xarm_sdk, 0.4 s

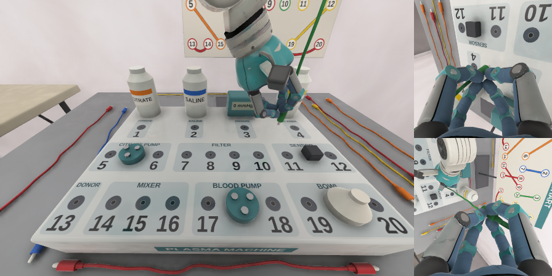R 350 -97 1249, 62 1 -79, 55 -71 43, 3, tips 0 -2 123, 13 0 122, 0 14 122, -6 0 127. L 400 -139 918, 0 -58 -82, -69 59 -42, 8, tips 0 13 118, 8 0 116, 0 -9 116, -8 0 116. Base. Head 0 41. Camera 161 0 1051, 75 0 -66, 0 -100 0
right.set_servo_cartesian([349.7, -97.3, 1248.8, 151.3, -26.5, 51.5])
right.set_gripper_position(21)
right.move_thumb(0.0, -2.3, 123.3)
right.move_index(13.4, 0.0, 122.5)
right.move_middle(0.0, 14.2, 122.3)
right.move_ring(-5.7, 0.0, 127.4)
left.set_servo_cartesian([399.7, -138.5, 917.5, -152.7, -23.5, -141.9])
left.set_gripper_position(56)
left.move_thumb(0.0, 12.6, 118.1)
left.move_index(7.9, 0.0, 116.1)
left.move_middle(0.0, -9.1, 116.4)
left.move_ring(-8.4, 0.0, 116.4)
base.move(0.0, 0.0, 0.0)
head.move(0.1, 41.0)

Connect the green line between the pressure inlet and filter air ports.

right.set_servo_cartesian([349.5, -97.5, 1249.0, 151.3, -26.5, 51.5])
right.set_gripper_position(0)
right.move_thumb(0.0, 12.8, 113.5)
right.move_index(-6.6, 0.0, 110.5)
right.move_middle(0.0, -5.5, 111.1)
right.move_ring(23.2, 0.0, 108.4)
left.set_servo_cartesian([399.6, -142.5, 914.1, -152.6, -23.0, -141.9])
left.set_gripper_position(226)
left.move_thumb(0.0, 23.6, 122.8)
left.move_index(23.2, 0.0, 122.8)
left.move_middle(0.0, -23.4, 123.1)
left.move_ring(-23.1, 0.0, 123.2)
base.move(-0.2, 0.0, 0.0)
